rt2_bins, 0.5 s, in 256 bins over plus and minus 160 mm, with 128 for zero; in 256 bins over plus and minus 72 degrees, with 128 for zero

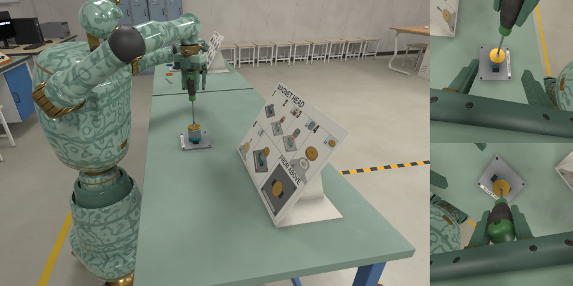R 474 25 237, 0 -1 -100, 96 -29 0, 32. L 456 121 208, 10 -73 -68, -99 -14 1, 72. Base. Camera 739 -954 540, -16 86 -48, 99 17 -2

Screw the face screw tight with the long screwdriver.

0 127 127 128 128 128 224 255 128 128 128 128 128 128 89 128 128 128
